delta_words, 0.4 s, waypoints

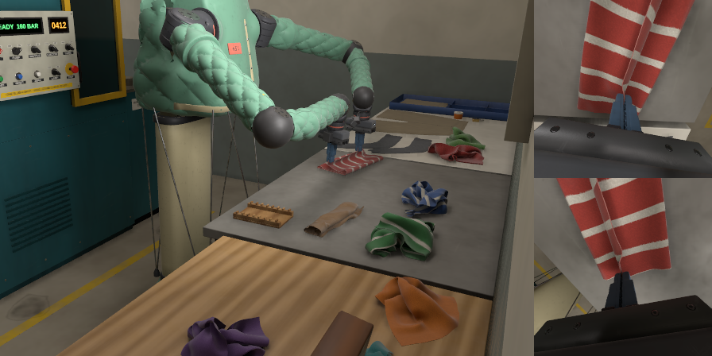R 251 546 1856, -7 99 8, 70 10 -71, 2. L 386 545 2010, 0 100 1, -81 -1 59, 2. Base. Camera 1393, 1 32 95, 100 -2 0

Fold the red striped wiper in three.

R left 11 up 13 away 7 tipnear 10 ccw 3 tipright 10 close 2 L left 5 up 12 away 9 tipnear 5 cw 6 tipright 7 close 2 B500500500
